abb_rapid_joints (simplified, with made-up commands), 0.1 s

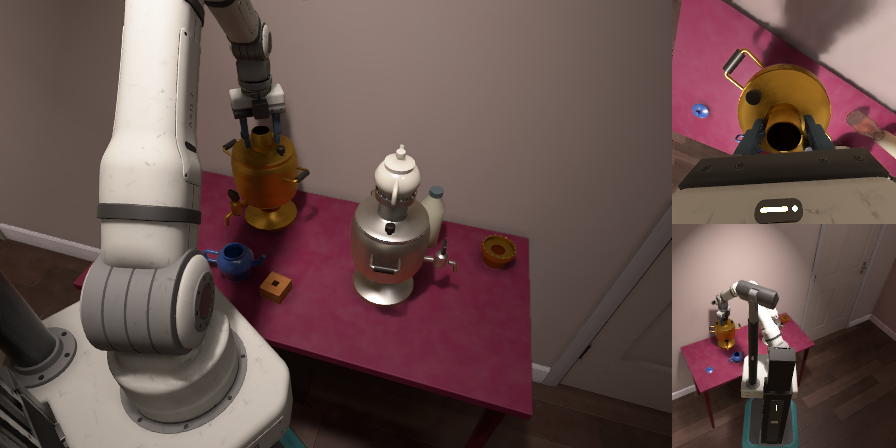R joints -44 38 95 0 46 -21, 472 396 237, 0 0 -100, 90 -43 0, 58. Torso joints 482. Base. Camera 8 -346 785, 50 53 -69, 73 -68 1
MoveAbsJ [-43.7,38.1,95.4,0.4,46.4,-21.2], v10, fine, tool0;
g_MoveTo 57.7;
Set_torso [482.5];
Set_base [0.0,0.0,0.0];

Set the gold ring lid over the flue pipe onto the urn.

g_MoveTo 72.7;
Set_base [-0.3,0.0,0.0];
